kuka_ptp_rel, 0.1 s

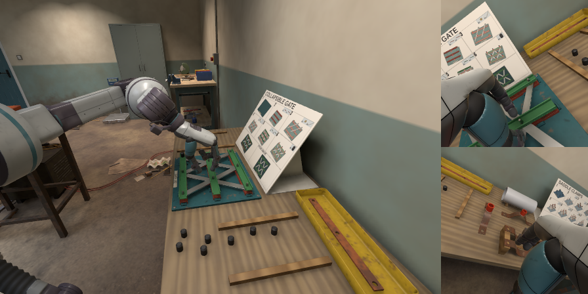R joints 139 58 -76 130 75 -93 71, 629 -171 172, 0 0 -100, 100 0 0, 119, tips 21 -14 152, 30 130 154, 6 130 155. L joints -28 105 73 129 60 -80 75, 673 358 73, 6 2 -100, -94 -33 -7, 13, tips 21 -34 153, 23 -82 155, 9 -53 92. Torso joints 270. Camera 826 -196 424, -16 89 -43, 99 17 -2

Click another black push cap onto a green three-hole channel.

L: PTP_REL {A1 -0.42, A2 3.71, A3 -0.37, A4 -2.10, A5 0.02, A6 0.28, A7 1.91}
L: GRIP(13.4)
